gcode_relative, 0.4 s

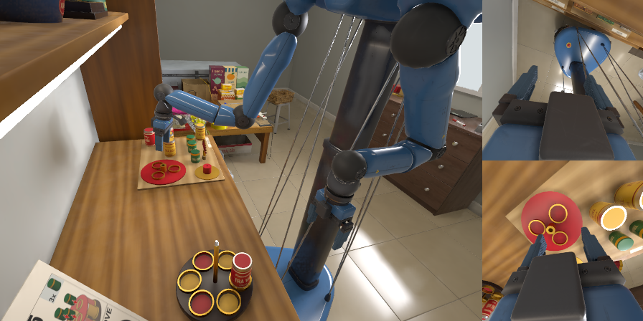R 478 -446 130, 10 -6 -99, -54 -84 0, 71. L 165 216 131, 0 0 -100, 0 -100 0, 94. Base. Camera 629 516 645, -42 -74 -53, -89 45 8

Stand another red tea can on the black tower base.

T1 G91 G1 X9.8 Y-96.1 Z-0.1 A-0.5 B-0.9 C-5.0 S71.9
